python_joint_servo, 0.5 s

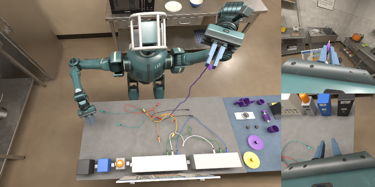R joints 119 105 -115 123 -96 56 3, 412 -413 176, 61 19 -77, 29 -96 0, 23. L joints 147 34 -69 65 -82 78 19, 430 162 797, 85 -49 -21, -50 -87 1, 11. Torso joints 369. Base. Camera 702 -68 1159, -45 1 -89, 6 100 -2
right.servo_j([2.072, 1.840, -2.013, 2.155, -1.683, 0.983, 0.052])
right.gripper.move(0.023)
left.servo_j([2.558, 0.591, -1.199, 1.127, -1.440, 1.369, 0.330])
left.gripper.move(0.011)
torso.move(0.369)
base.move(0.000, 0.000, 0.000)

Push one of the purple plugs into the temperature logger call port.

left.servo_j([2.364, 0.871, -1.266, 1.744, -1.521, 1.191, 0.627])
left.gripper.move(0.000)
